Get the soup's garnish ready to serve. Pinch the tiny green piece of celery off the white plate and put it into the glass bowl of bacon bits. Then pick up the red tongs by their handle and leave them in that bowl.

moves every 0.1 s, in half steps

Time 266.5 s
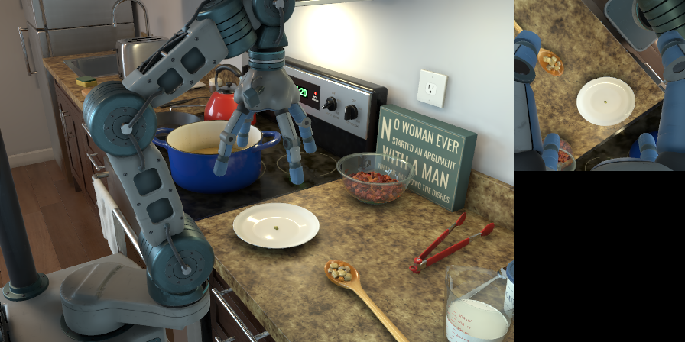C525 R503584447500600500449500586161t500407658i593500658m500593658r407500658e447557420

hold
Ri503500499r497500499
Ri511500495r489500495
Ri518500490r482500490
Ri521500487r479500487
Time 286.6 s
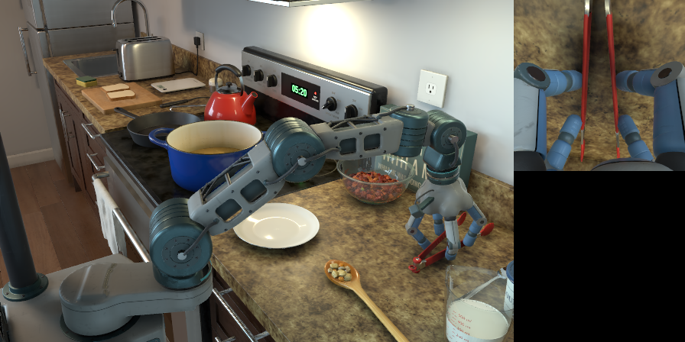C525 R598645467519598504507494600058t500465656i535500655m500542656r458500657e515583450

Rt500525489i465500484m500461484r539500483
Rt500518492i472500487m500472489r528500488
Rt500515494i476500488m500484493r518499493
Rt500513496i481499490m501491497r511499497
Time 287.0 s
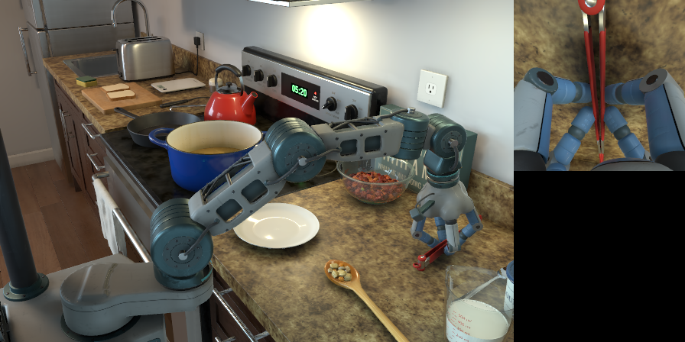C525 R599646467520598504506494600019t500481651i518500650m500518649r481500649e515583450

Ri480499490m501491497r511499497
Ri480498489m501490497r511498496
Ri479498488m502490496r511498495e498496510
Rt500513493i479498487m502490495r511498494e496496520
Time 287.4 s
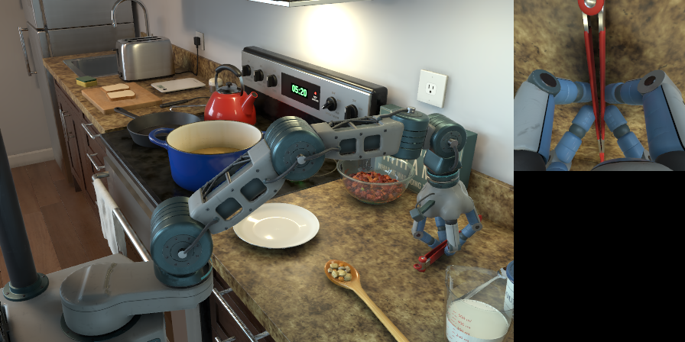C525 R599646467520598504506494600019t500481652i517500652m500519651r482500651e515583451

Ri479498487m502490495r511497494e496502524
Ri479497487m502490495r510497495e496508524
Ri479497486m503491495r510497495e498514525
Ri478497486m503491495r510496495e498518523
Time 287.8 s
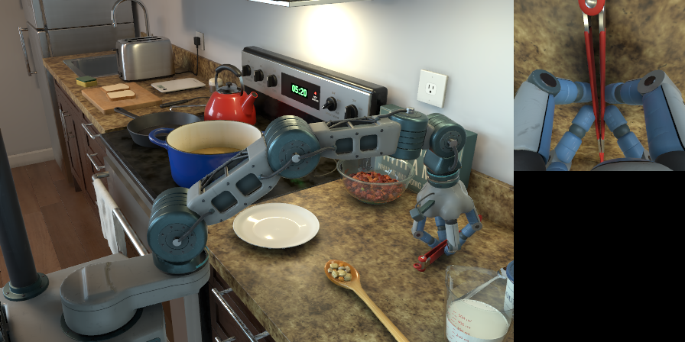C525 R599646468520598504506494600019t500481652i517500652m500519651r481500651e514584456

Ri478497486m503491496r510496495e500522520
Ri478496486m503491496r510496495e499526517
Rt501514492i478496485m504491495r510496495e500532515
Rt501514492i477496485m504492496r509495495e501536512
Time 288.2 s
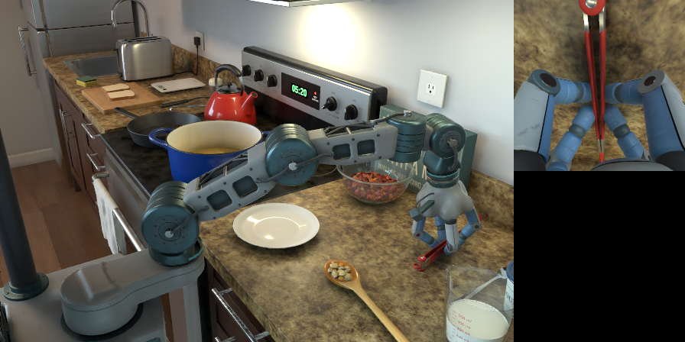C525 R599646468521598504506494600019t500481652i517500652m500519651r481500651e514589459

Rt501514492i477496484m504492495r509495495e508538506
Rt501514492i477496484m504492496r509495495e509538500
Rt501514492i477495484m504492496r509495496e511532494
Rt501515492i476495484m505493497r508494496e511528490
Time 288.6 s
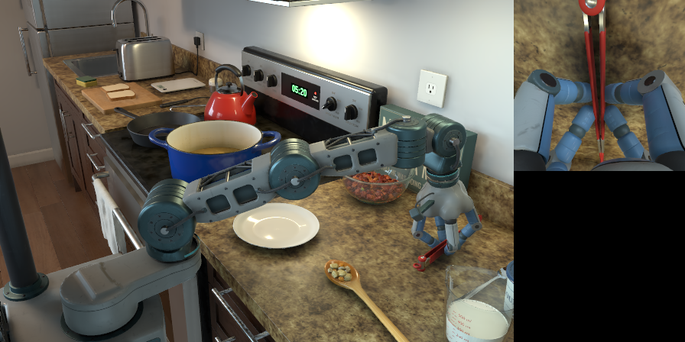C525 R599646468521598504506495600019t500481652i517500651m500519651r481500651e516597459

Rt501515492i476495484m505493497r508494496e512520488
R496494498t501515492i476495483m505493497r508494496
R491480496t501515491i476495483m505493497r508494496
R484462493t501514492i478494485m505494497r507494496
